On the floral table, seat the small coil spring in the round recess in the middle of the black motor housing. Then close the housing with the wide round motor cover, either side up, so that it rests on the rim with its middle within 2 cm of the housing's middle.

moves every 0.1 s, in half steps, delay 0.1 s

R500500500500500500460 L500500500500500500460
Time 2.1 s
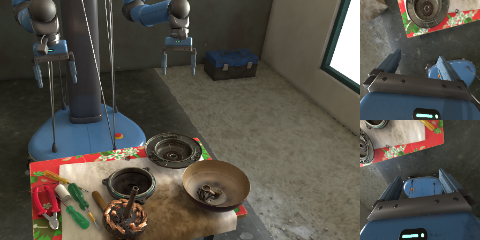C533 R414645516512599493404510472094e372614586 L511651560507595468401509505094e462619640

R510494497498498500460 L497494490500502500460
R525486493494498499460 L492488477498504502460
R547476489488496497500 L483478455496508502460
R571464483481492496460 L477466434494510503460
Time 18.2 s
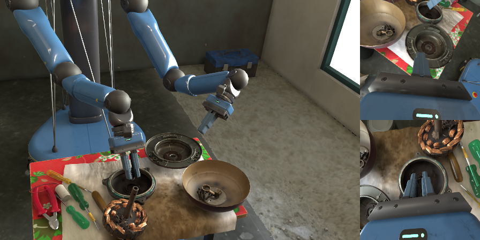C533 R480694464526582450412500453016e412655553 L535683517447562442426499567000e509676599

L533542533496502504500
L512540515496502502500
L502524504
L500506500500500500500
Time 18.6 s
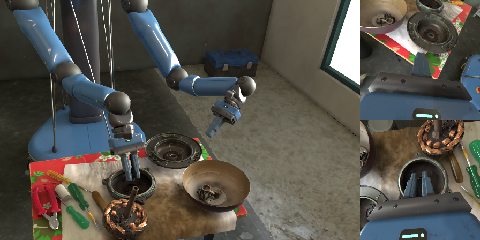C533 R480694464526582449412500453016e412655552 L541692524444558442428499569000e512677604

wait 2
L500500500
hold
R500498502
R498496502
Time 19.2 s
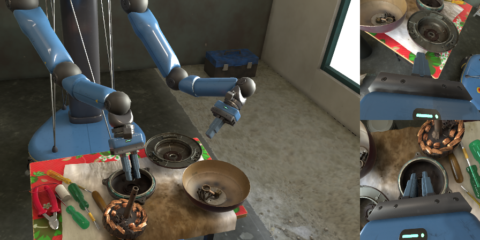C533 R480694464526582449412500453016e412655552 L541692523444558442428499569000e512677604

hold
hold
R500514500
R500526500
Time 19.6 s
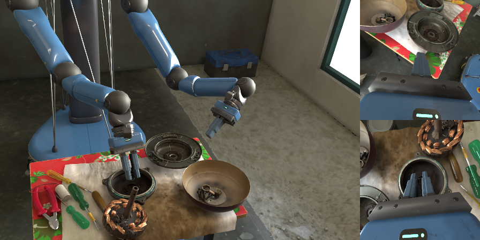C533 R480694464526582449412500453016e411655553 L541692523444559442427499569000e512677604

R498534502
R498534500500498498500
R500528500
R500516500500500500512
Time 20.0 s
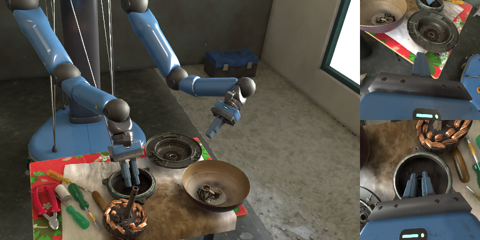C533 R480701464527582450412500453016e411657553 L541692523444559442427499569000e512677604

R500508500
hold
hold
hold
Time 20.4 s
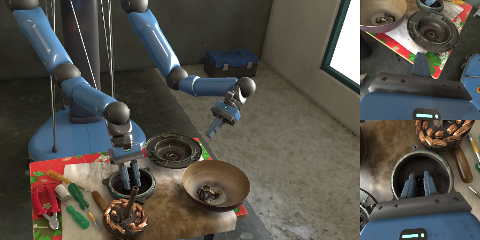C533 R480703464527582450412500453025e411657553 L541692523444559442427499569000e512677604

hold
hold
hold
R500482502
R500462502500500500540
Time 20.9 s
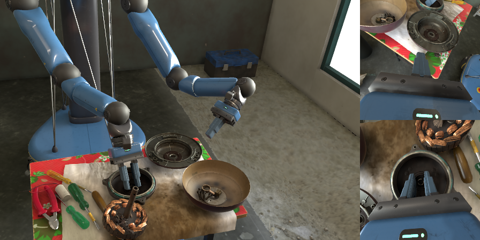C533 R480703464527582450412500453026e411657553 L541692523444559442427499569000e512677604

R502436504
R505422512500502500500
R516440543500506500500
R527470574500508500500
